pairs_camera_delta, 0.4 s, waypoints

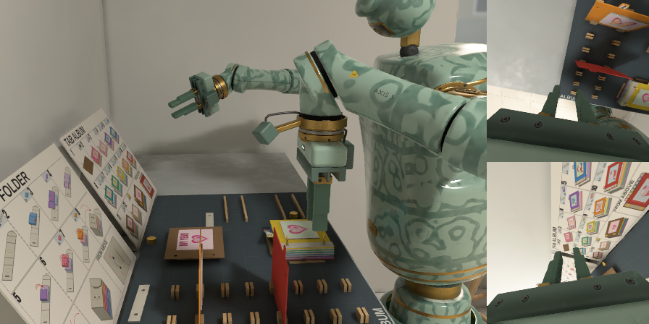R -182 -141 1288, -79 47 -40, 18 79 59, 22. L 108 81 709, 0 96 27, -7 -27 96, 30. Base. Camera 1266, 0 -96 -26

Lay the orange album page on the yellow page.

R: position x=+90 y=+53 z=+1 rotation rx=+10.7 ry=-12.4 rz=-23.7 | L: position x=+0 y=+0 z=+0 | base forward=+0 left=+0 turn_left=+0.0
